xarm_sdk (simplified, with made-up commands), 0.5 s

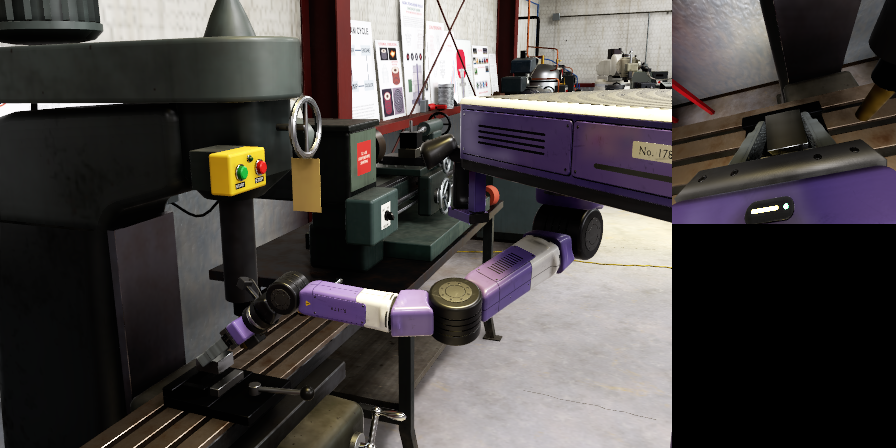R 530 772 96, 54 54 -64, 71 -70 0, 59. Camera -884 973 720, 92 -33 -23, -34 -94 -3
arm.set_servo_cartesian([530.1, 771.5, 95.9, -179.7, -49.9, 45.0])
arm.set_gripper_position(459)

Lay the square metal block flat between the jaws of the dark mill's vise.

arm.set_servo_cartesian([532.4, 783.3, 72.7, -179.8, -49.9, 45.0])
arm.set_gripper_position(382)
